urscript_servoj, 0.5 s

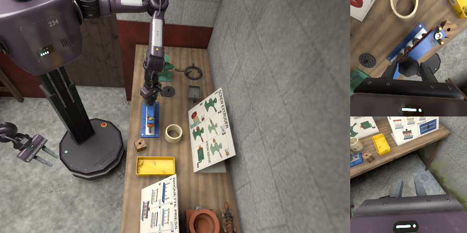R joints 16 92 -82 130 20 -21 -119, 355 -266 216, 66 26 -71, 38 -93 0, 31. L joints 86 62 -114 109 -64 -11 -50, 397 291 200, 0 0 -100, -7 -100 0, 62. Torso joints 931. Base. Camera 906 -224 1162, -30 47 -83, 73 67 12
servoj([0.2798, 1.5992, -1.4388, 2.2688, 0.3513, -0.3666, -2.0700]) # right
rq_move(184) # right
servoj([1.4952, 1.0888, -1.9968, 1.9001, -1.1104, -0.1893, -0.8668]) # left
rq_move(111) # left
set_torso([0.931])
set_base([0.000, 0.000, 0.0000])

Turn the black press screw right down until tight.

servoj([1.5073, 1.0841, -2.0117, 1.8994, -1.1064, -0.1850, -1.1214]) # left
rq_move(160) # left
set_base([0.000, 0.000, -0.0002])
